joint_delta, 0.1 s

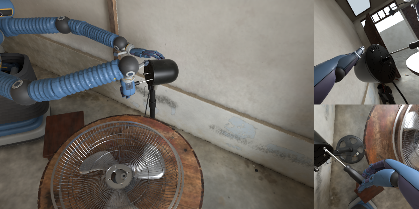R joints 141 52 -94 45 108 -112 81, 888 -624 850, -12 81 -58, 5 -58 -81, 20, tips 13 28 144, 25 63 143, 7 63 144, -10 53 137. L joints 128 -15 -94 36 84 -11 34, 1050 -468 807, 31 -66 -68, -67 36 -65, 18, tips 62 -120 84, 33 -153 119, -17 -153 126, -23 -142 126. Torso joints 10. Camera 766 -1476 1616, 23 65 -73, 96 -29 5

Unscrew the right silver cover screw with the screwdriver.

R512494490508471502496485t505526497i496479492m499487494r500499500 L492492528489563451426485t500499500i498524516m496512507r508512507 T498
